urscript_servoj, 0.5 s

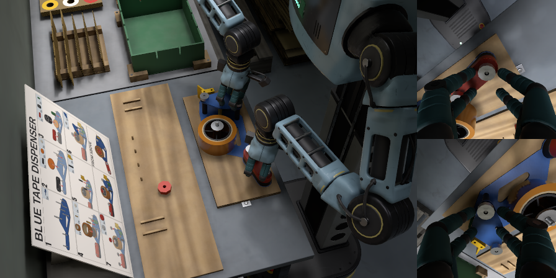R joints 82 31 -130 133 -131 70 -115, 241 -117 90, 7 -6 -100, 66 75 0, 31, tips 18 -24 131, 19 24 131, -19 24 131, -19 -24 131. L joints 11 43 -68 131 -157 89 128, 236 105 64, 7 -5 -100, 58 81 0, 31, tips 18 24 130, 19 -24 131, -19 -24 131, -19 24 131. Torso joints 868. Base. Camera 524 728 1063, -15 -59 -79, -97 26 -1
servoj([1.4248, 0.5496, -2.2636, 2.3276, -2.2832, 1.2219, -2.0052]) # right
rq_move(184) # right
set_thumb([0.018, -0.024, 0.131]) # right
set_index([0.019, 0.024, 0.131]) # right
set_middle([-0.019, 0.024, 0.131]) # right
set_ring([-0.019, -0.024, 0.131]) # right
servoj([0.1916, 0.7561, -1.1831, 2.2840, -2.7470, 1.5536, 2.2358]) # left
rq_move(183) # left
set_thumb([0.018, 0.024, 0.130]) # left
set_index([0.019, -0.024, 0.131]) # left
set_middle([-0.019, -0.024, 0.131]) # left
set_ring([-0.019, 0.024, 0.131]) # left
set_torso([0.868])
set_base([0.000, 0.000, 0.0000])

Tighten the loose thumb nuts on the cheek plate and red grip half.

servoj([1.4382, 0.5429, -2.2728, 2.3299, -2.2821, 1.2126, -2.0604]) # right
set_index([0.019, 0.023, 0.131]) # right
servoj([0.1754, 0.7553, -1.1712, 2.2900, -2.7654, 1.5585, 2.2935]) # left
set_thumb([0.018, 0.024, 0.131]) # left
set_index([0.019, -0.025, 0.131]) # left
set_ring([-0.019, 0.024, 0.130]) # left
set_base([0.000, 0.000, -0.0001])
